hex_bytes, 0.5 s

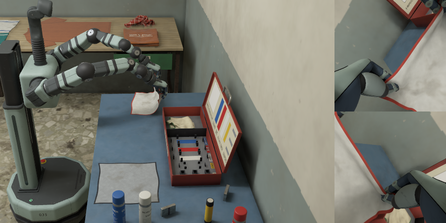R 0 1025 1863, 13 99 3, 94 -13 31, 0, tips 12 37 104, 19 41 105, 4 39 106, -10 38 102. L -35 1023 2047, 14 99 2, -99 14 3, 0, tips 10 -35 104, 18 -41 105, 2 -39 106, -11 -38 102. Base. Camera 1132, 1 52 86, 100 -3 0

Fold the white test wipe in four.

8CB83A800800800800FFF80080080080080080080080080080080080073A8347F8800800800FFF800800800800800800800800800800800800800800800
